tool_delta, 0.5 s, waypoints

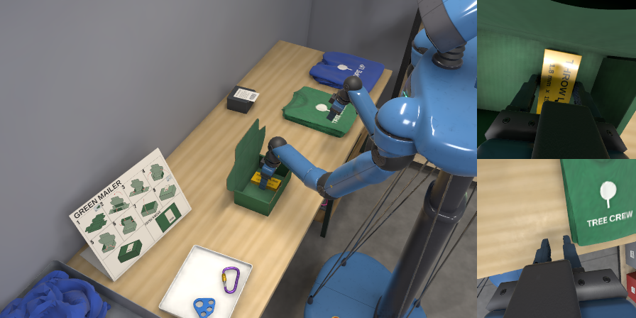R 425 1266 1593, -20 93 30, 48 -18 86, 26. L 129 1431 1343, -15 99 8, 45 0 89, 68. Base. Camera 2230, 0 70 72, 100 -1 0

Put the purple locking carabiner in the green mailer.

R500500500 L509499446 B500500500
